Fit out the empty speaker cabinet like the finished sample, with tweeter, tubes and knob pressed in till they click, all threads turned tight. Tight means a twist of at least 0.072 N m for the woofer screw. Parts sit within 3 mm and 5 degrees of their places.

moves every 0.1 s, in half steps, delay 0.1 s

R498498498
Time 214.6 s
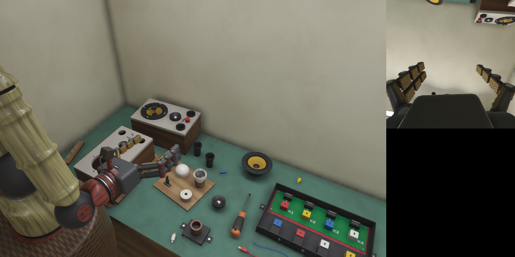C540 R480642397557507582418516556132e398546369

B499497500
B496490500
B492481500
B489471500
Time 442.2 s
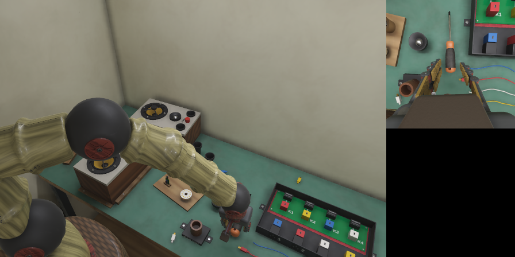C540 R540726384513595529591500458052e463583345

hold
R496476504498506504524
R494456510494512508500
R489444522492518510500
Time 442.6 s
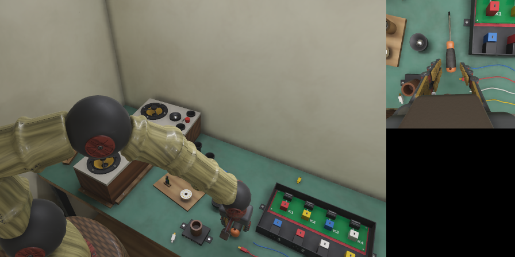C540 R540722384512596527589502454052e462580345

R480448535487522513500
R473462557487526513500
R467478575487526513500
R458492586488526509500
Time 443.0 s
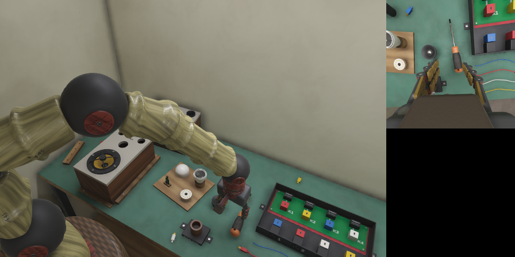C540 R536715393508598518581504441070e461574350

R460494590490526504500
R463500576492524504500
R472506555492524504500
R483512531490520508500
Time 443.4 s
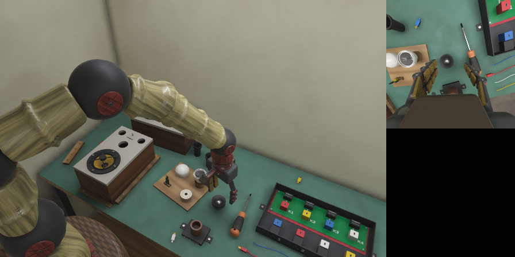C540 R528716411506600507568501426076e461574362

R491516518490516510500
R496514510492510510500
R498510504494506506500
hold
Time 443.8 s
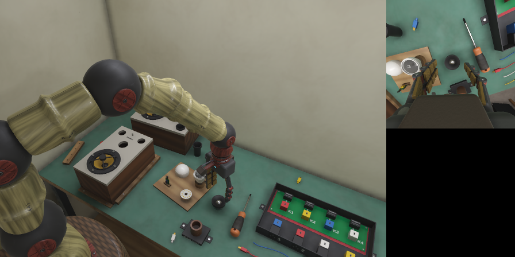C540 R527719414501600499561499421076e465577368

R496498498
hold
R498498498500500502500
R500498500
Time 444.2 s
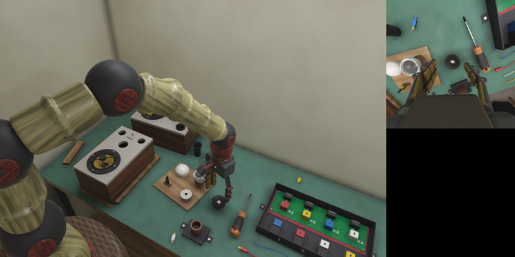C540 R527719414501600499561499421076e465577368

hold
hold
hold
R496496496
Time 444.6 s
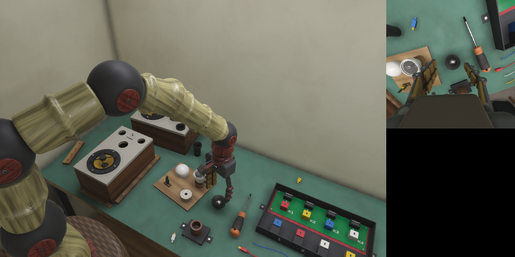C540 R527719414500600499561499421076e466578368

hold
hold
hold
R500510494
R500524490
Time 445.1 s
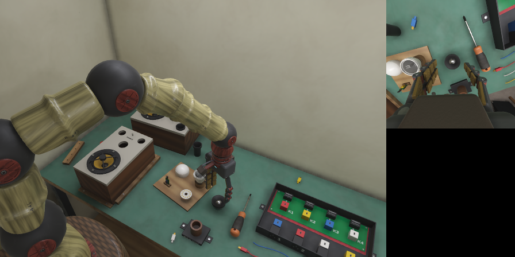C540 R527719414500600499561499421076e466578368

R500536490
R500536494
R498530496
R498522496
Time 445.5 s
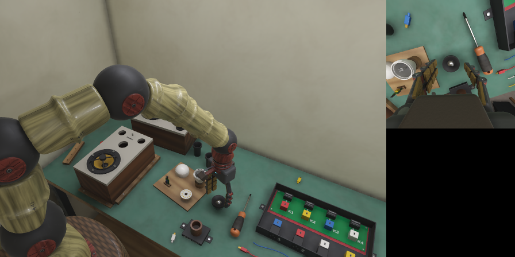C540 R527727412499600499561499421076e469582370

R500510498
Re498512500
R498496500
R498496500500500498464
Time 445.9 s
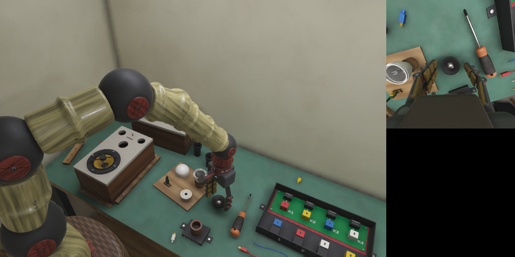C540 R527729412500600499561499421076e469583370

hold
hold
hold
hold
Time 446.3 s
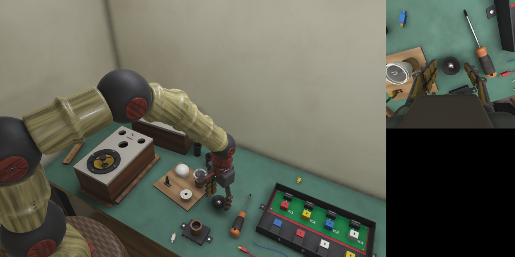C540 R527729412500600499561499421076e469583370

hold
hold
hold
hold
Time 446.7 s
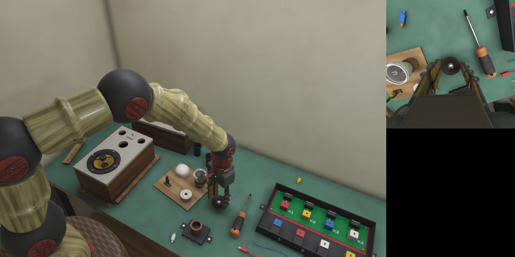C540 R527729412500600499561499421053e469583370

hold
hold
hold
hold
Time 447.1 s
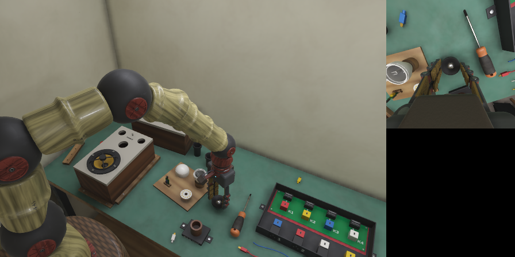C540 R527729412500600499561499421052e469583370

hold
R494478500
R490456502
R486426507502496500500
R478406509502490502500
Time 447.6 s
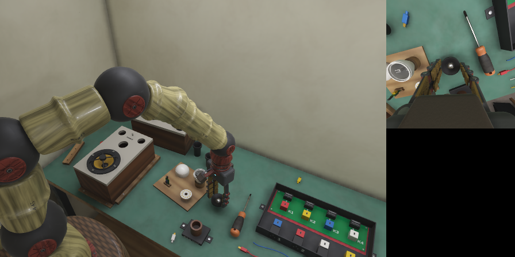C540 R527726412501600499561499421052e467581369

R473384513502486502500
R467374517502482500500
R455380524508480494500e432446463
R443394531515480487500e418452452
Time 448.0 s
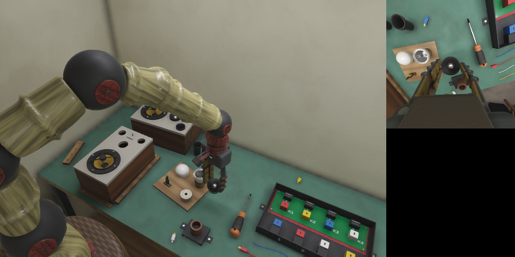C540 R521701416501600502569500428052e452566361

R426414539521480483500e410460446
R414430548523480481500e414466446
R397454557523480487500e424478457
R387470563518478493500e439488467
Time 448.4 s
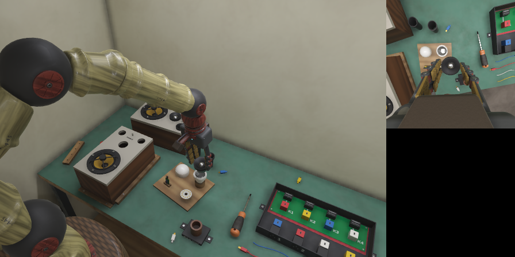C540 R508686423512598515578500437052e437559352

R381484565512478501500e459494482
R379488567508478504500e472496497
R379494567506478508500e484498509
R379498565504478510500e489502518
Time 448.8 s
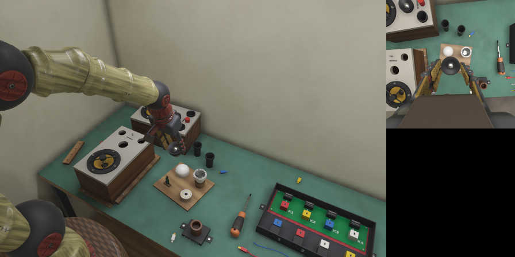C540 R481682438511596526587503451052e426557347

R377502565502478510500e493506526
R377504565502478508500e492506534
R381506563500478508500e494508542
R387508559498480510500e496510552
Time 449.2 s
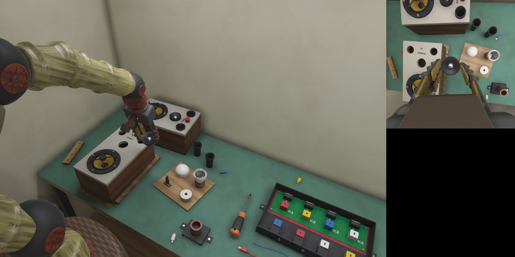C540 R459683450504596527593507463052e425558350

R402510550489480512500e499514566
R420514540481480511500e502516578
R445524528476480509500e506524586
R465534516474482507500e510532589
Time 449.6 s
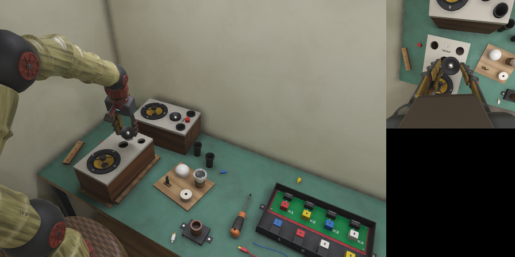C540 R437686462494598517597510477052e424561366

R480534507478486507500
R490526502486490505500
R494516498494492502500
R496510496
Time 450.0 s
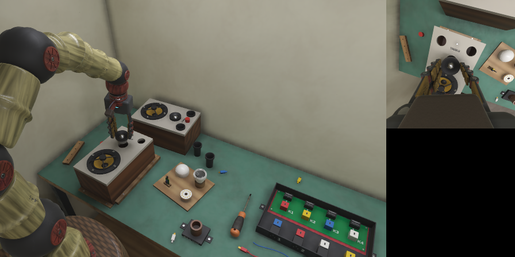C540 R433693464489599502598511485052e425565376

R498504498500498500500
R500500498500498502500
R500498500
hold
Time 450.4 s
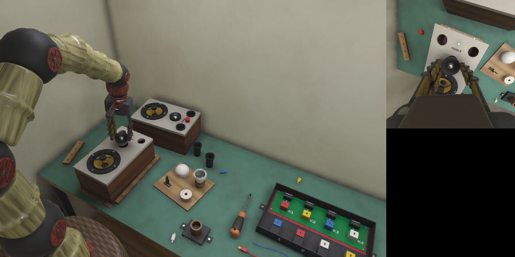C540 R433695464488599501598512487052e426566378

hold
R500496496
hold
hold
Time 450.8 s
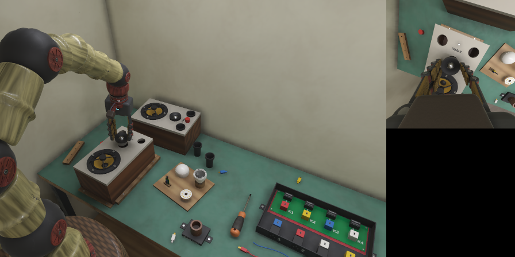C540 R433695464488599501598512487052e426566378

R502496496
R504496496
hold
hold
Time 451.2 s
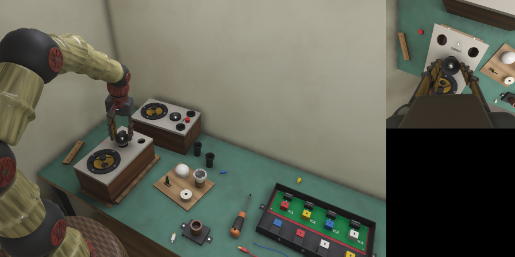C540 R433695464488599501598512487052e426566377

hold
R500500498
R500502498
R500504498
R500504498
R504502496
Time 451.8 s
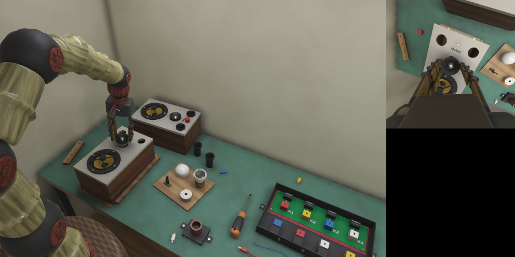C540 R433696464488599501598512487052e426567378

R506500496500500498500
R502498496498500492500
R496500498497500486500
R494502498497500484500
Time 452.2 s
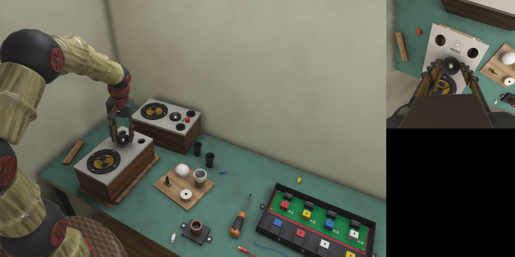C540 R433697464492600500599508487052e425567379

R494502498499500486500
R496502498
R498500498502500496500
hold
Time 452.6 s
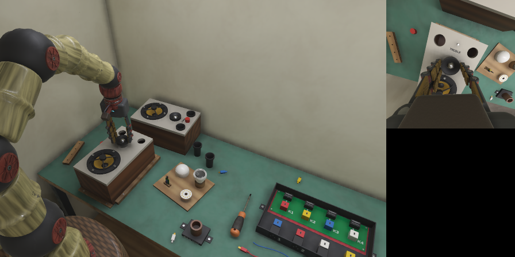C540 R432698464500600499599500487052e423567380

R498496496500500500500
hold
hold
R500504498
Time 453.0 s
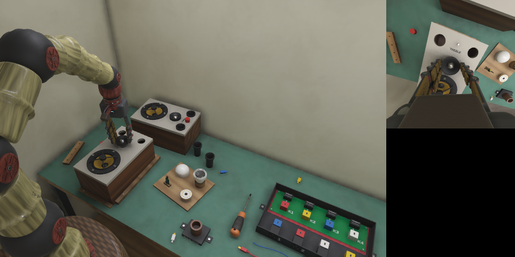C540 R432699464501600499599499487052e423567380

R500510498
R500514496
R500512496
R500512496
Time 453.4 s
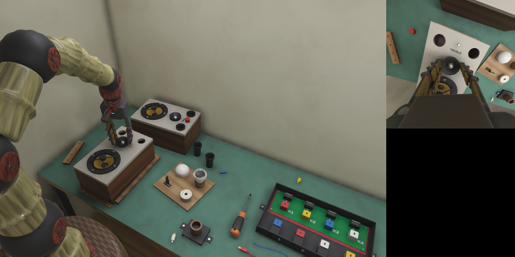C540 R432701464501600499599499487052e423568381

R500510496
R500512494
R500516494
R500518492
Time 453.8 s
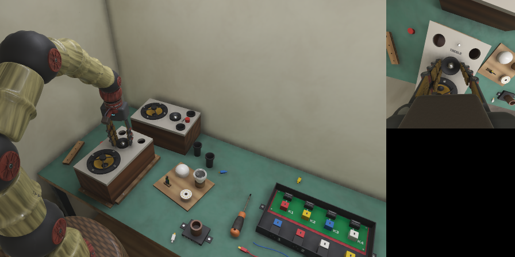C540 R432702464501600499599499487052e423569382

R498520492
hold
hold
R500512494
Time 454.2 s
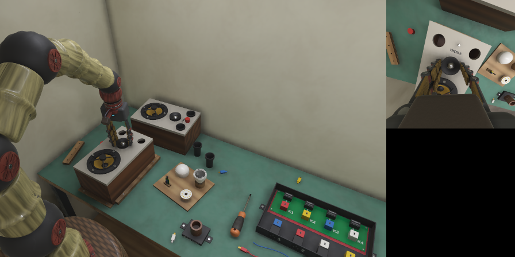C540 R432703464501600500599499487052e423569382

R500504496
R500496496
R500492496
R500490496
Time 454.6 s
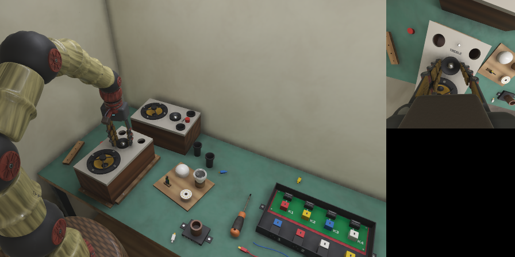C540 R432702464501600499599499487052e423569382

hold
hold
R500492496500500500513
R500494496
hold
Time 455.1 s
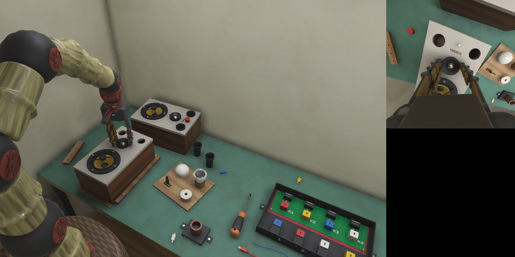C540 R432702464501600499599499487052e423569381

hold
hold
hold
hold
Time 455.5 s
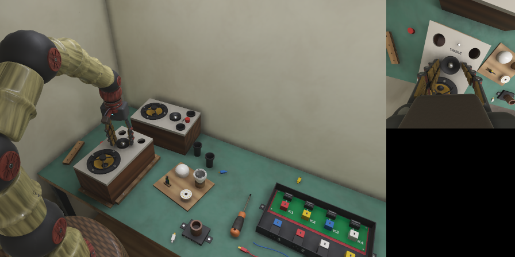C540 R432702464501600499599499487065e423568381

hold
R500498498
hold
hold
R504478498514504499500
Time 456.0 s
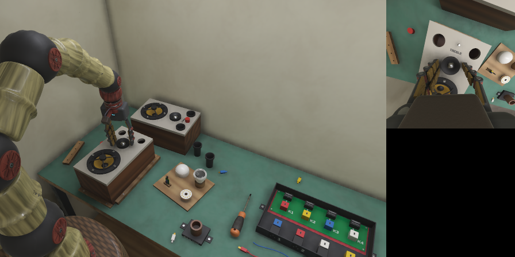C540 R432702464501600499599499487065e423569382

R512460499530508497500
R524444495536512496500
R538446496536512496500
R560458501530514495500
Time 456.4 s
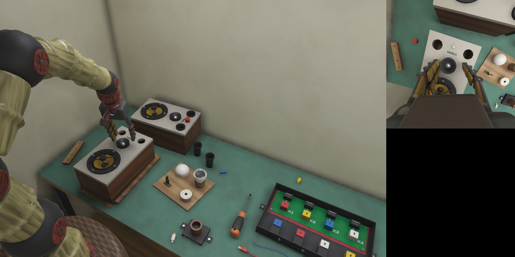C540 R435695464504598518598500481065e422564370

R582474502524514495500
R606484501516516493500
R624488498508516492500
R634488496504516494500
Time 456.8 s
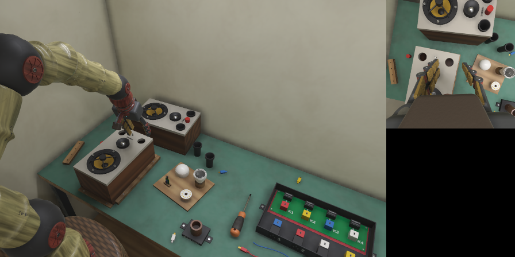C540 R457690465511594533595500469065e426562361

R638488496504516494500
R636494494504516492500
R636496494504516492500
R636502494500516494500
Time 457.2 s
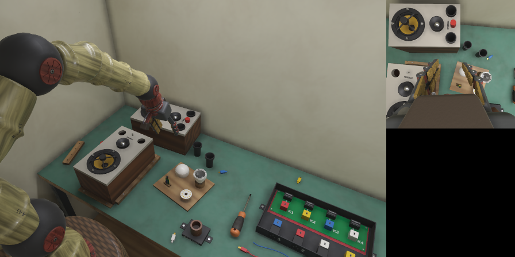C540 R485689465517592534591498459065e434563365

R634506496494516498500
R622516495484516505500
R606524495475514513500
R586540496471514519500
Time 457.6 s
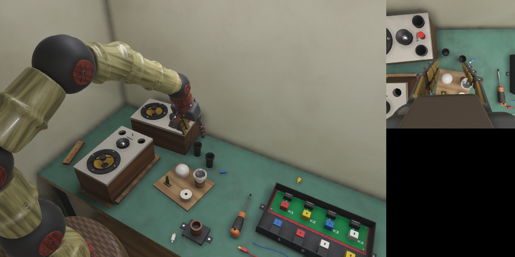C540 R510692464516596523587497450065e448569375

R566556495471514521500
R544568494473514519500
R526566495477514517500
R514552495485512511500
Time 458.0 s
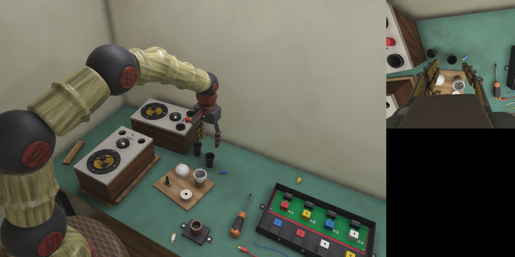C540 R520706464503600503582499442065e463582390

R508534494494510506500
R504518496
R500510496500504500500
Re506526508
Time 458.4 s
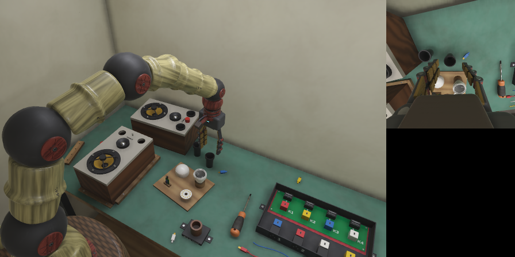C540 R522711463500600499578500438065e466586393

hold
hold
R500496498
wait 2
R498510498
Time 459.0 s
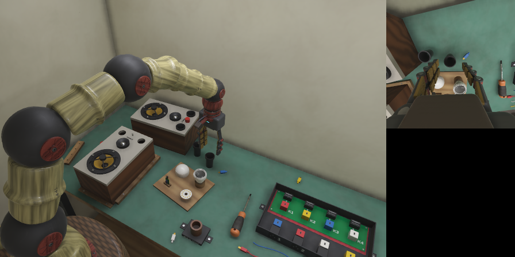C540 R522712464500600499578499438065e466587393

R498524500
R496534500
R498534500
R498530498
